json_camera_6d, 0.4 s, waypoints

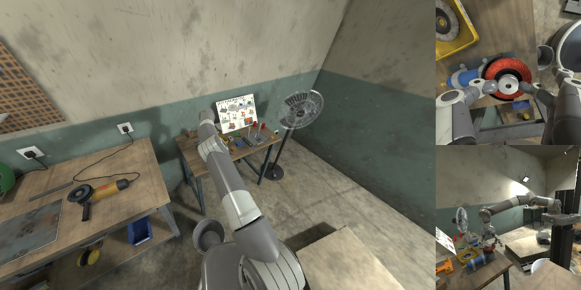R -69 24 1093, 0 74 68, 22 66 -72, 36, tips 0 -31 158, 30 95 176, 0 29 161, -30 94 176. Base. Head -8 43. Camera 875, 0 -74 -68
{"arm": {"position": [-0.069, 0.024, 1.093], "rotation": [0.975, -0.147, 0.165, 0.221, 0.659, -0.719], "gripper": 0.036, "thumb": [0.000, -0.031, 0.158], "index": [0.030, 0.095, 0.176], "middle": [0.000, 0.029, 0.161], "ring": [-0.030, 0.094, 0.176]}, "base": [0.000, 0.000, 0.000], "head": [-0.148, 0.742]}

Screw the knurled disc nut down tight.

{"arm": {"position": [-0.069, 0.025, 1.094], "rotation": [0.978, -0.140, 0.157, 0.210, 0.661, -0.721], "gripper": 0.048, "thumb": [0.000, -0.037, 0.158], "index": [0.030, 0.112, 0.166], "middle": [0.000, 0.035, 0.160], "ring": [-0.030, 0.114, 0.165]}, "base": [0.000, 0.000, 0.000], "head": [-0.146, 0.742]}
